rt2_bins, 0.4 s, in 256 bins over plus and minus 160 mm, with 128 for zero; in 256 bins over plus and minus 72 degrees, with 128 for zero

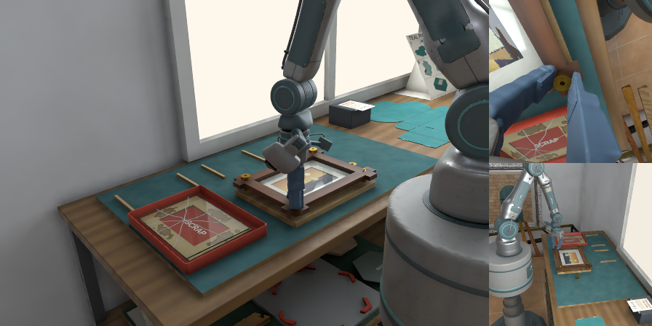R 316 206 71, -6 3 -100, -89 45 6, 23. Base. Camera -416 672 557, 83 -39 -40, -45 -89 -6

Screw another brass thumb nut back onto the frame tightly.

0 135 133 128 128 128 38 212 128 128 128
